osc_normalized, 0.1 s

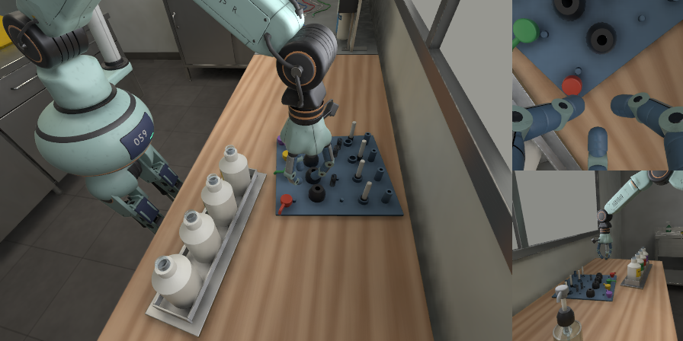R 621 -133 142, 3 -1 -100, 50 -86 2, 26, tips 0 -21 147, 19 11 147, -18 11 147. Base. Camera 642 -504 556, -23 64 -73, 97 23 -10

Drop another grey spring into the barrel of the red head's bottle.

[0.088, 0.103, -0.047, 0.000, 0.000, 0.000, 0.62, 0.000, 0.000, 0.000, 0.000, 0.000, 0.000, 0.000, 0.000, 0.000, 0.000, 0.000, 0.000]
